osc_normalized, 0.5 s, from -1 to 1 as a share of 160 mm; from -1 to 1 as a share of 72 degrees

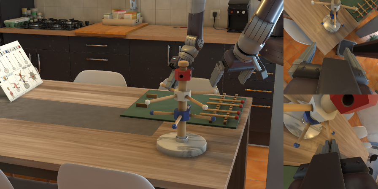R 495 -237 968, 58 32 -75, 75 14 64, 11. L 453 180 1099, 5 -62 -79, -100 -8 0, 94. Base. Camera 1072 1366 1445, -26 -92 -29, -96 27 -1

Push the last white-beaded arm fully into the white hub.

[-0.014, 0.092, 0.017, -0.022, -0.004, -0.002, 1.00, 0.000, 0.000, 0.000, 0.000, 0.000, 0.000, -1.00, 0.000, 0.000, 0.000]
